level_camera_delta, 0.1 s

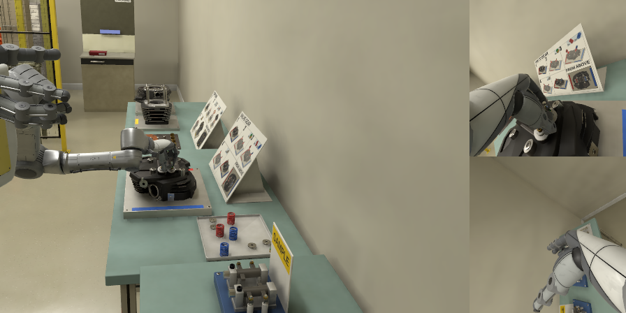R -238 118 609, 91 5 41, 36 40 -84, 104, tips 9 -10 133, 25 112 135, 7 113 135, -11 113 131. L -207 635 1588, 22 92 33, -51 40 -76, 0, tips 18 -38 121, 20 -59 119, 7 -47 71, -11 -45 62. Base. Camera 790, 2 35 94, 100 -5 0

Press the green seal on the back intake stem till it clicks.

R501499503500500500500 L500497499500500500500t500501500i500499500m500500500r500500501
